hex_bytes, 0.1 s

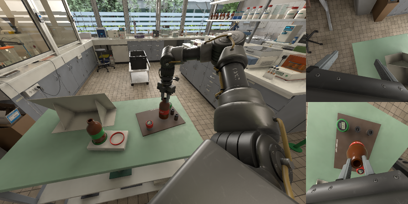R 82 423 555, 0 100 0, 72 0 -69, 31. L -735 267 108, -38 92 9, 24 0 97, 110. Head -39 38. Camera 616, 0 62 78, 100 0 0

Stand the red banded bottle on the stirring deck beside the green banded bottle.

7FE7FF73B800800800D51800800800800800800000800800
